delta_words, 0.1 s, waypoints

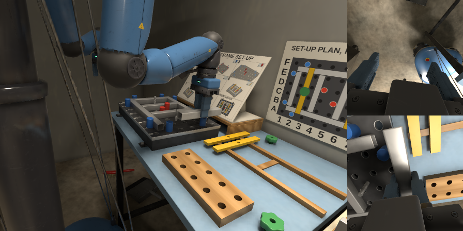R 115 208 624, 1 100 -1, 51 -1 -86, 25. L -410 199 1121, 0 100 0, 82 0 -58, 94. Base. Camera 331, 3 34 94, 100 -9 0

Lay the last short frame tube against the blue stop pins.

R left 44 down 8 away 32 tipaway 1 close 11 L right 0 B500500500
